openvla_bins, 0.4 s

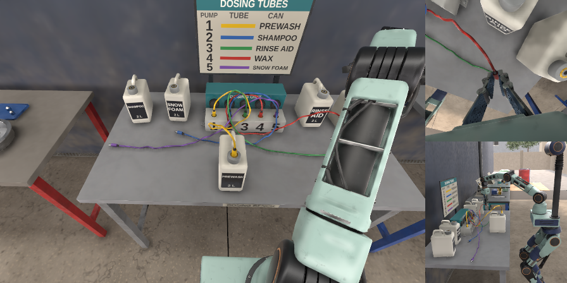R 517 -87 757, 7 70 71, 73 -52 45, 13. Base. Camera 1449, 0 -66 -75

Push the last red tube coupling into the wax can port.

136 118 112 152 148 175 0 128 128 128
